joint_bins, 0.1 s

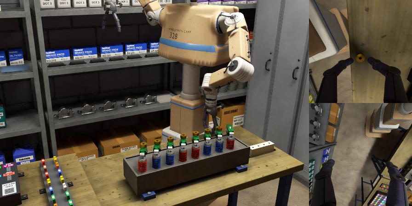R joints -12 146 32 110 -72 53 52, 312 -356 1334, 0 0 -100, 0 100 0, 126, tips 0 -74 146, 0 74 147. L joints 51 36 -118 116 -52 -50 53, 137 244 836, 0 0 -100, 29 96 0, 35, tips 0 26 146, 0 -26 146. Torso joints 673. Base. Camera 1452 1135 1582, -66 -66 -35, -71 71 0

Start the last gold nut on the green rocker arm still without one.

128 128 128 128 128 128 128 255 128 128 128 128 128 128 125 128 127 123 136 127 121 72 128 128 128 128 128 128 128 128 128 128
